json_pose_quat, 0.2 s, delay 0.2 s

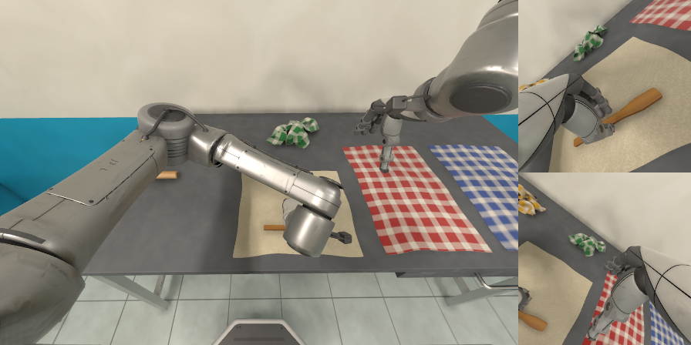R 483 -250 1081, 0 0 -100, 100 0 0, 104, tips 9 -10 133, 25 112 135, 7 113 135, -11 113 131. L 426 -110 823, 4 -1 -100, -100 0 -4, 18, tips 16 -34 134, 25 -68 135, 7 -70 136, -11 -66 131. Base. Head 0 48. Camera 134 -3 1386, 67 0 -75, 0 -100 0
{"right": {"position": [0.483, -0.250, 1.081], "rotation": [0.001, -0.707, -0.707, 0.000], "gripper": 0.104, "thumb": [0.009, -0.010, 0.133], "index": [0.025, 0.112, 0.135], "middle": [0.007, 0.113, 0.135], "ring": [-0.011, 0.113, 0.131]}, "left": {"position": [0.426, -0.110, 0.823], "rotation": [0.011, -0.707, 0.707, -0.015], "gripper": 0.018, "thumb": [0.016, -0.034, 0.134], "index": [0.025, -0.068, 0.135], "middle": [0.007, -0.070, 0.136], "ring": [-0.011, -0.066, 0.131]}, "base": [0.000, 0.000, 0.000], "head": [0.001, 0.838]}

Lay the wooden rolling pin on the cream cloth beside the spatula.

{"left": {"position": [0.426, -0.110, 0.824], "gripper": 0.030, "thumb": [0.015, -0.028, 0.134], "index": [0.025, -0.073, 0.135], "middle": [0.007, -0.074, 0.136], "ring": [-0.011, -0.074, 0.131]}, "head": [-0.001, 0.837]}
